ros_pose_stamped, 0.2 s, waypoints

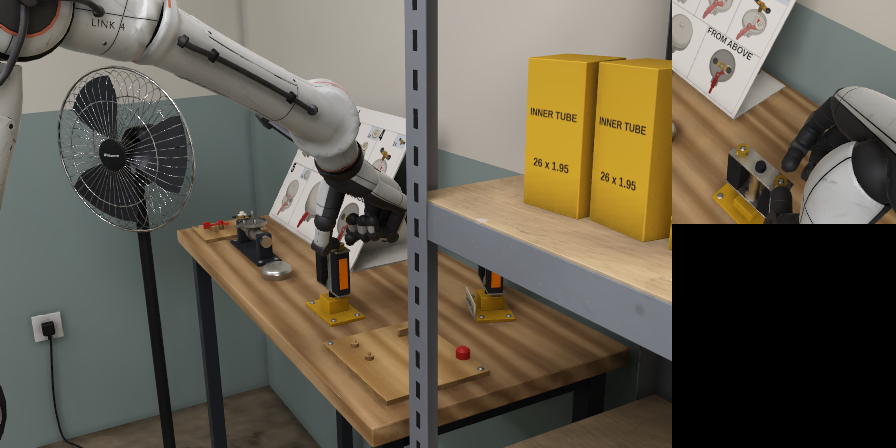R 713 67 118, 3 34 -94, 100 -8 1, 8, tips 24 46 155, 25 88 157, 9 62 105, -14 57 94, -30 55 84. Camera -137 -647 506, 73 62 -30, 64 -77 -4
pose: {position: {x: 0.7128, y: 0.0673, z: 0.1181}, orientation: {x: -0.722, y: -0.670, z: -0.128, w: 0.114}}
gripper: {position: 0.0079}
thumb: {thumb_x: 0.0238, thumb_y: 0.0460, thumb_z: 0.1547}
index: {index_x: 0.0247, index_y: 0.0882, index_z: 0.1572}
middle: {middle_x: 0.0092, middle_y: 0.0621, middle_z: 0.1055}
ring: {ring_x: -0.0138, ring_y: 0.0568, ring_z: 0.0936}
little: {little_x: -0.0301, little_y: 0.0555, little_z: 0.0843}

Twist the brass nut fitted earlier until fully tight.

pose: {position: {x: 0.7130, y: 0.0677, z: 0.1179}, orientation: {x: -0.723, y: -0.669, z: -0.129, w: 0.115}}
gripper: {position: 0.0007}
thumb: {thumb_x: 0.0248, thumb_y: 0.0510, thumb_z: 0.1547}
index: {index_x: 0.0257, index_y: 0.0822, index_z: 0.1562}
middle: {middle_x: 0.0090, middle_y: 0.0625, middle_z: 0.1053}
ring: {ring_x: -0.0139, ring_y: 0.0569, ring_z: 0.0938}
little: {little_x: -0.0298, little_y: 0.0554, little_z: 0.0842}
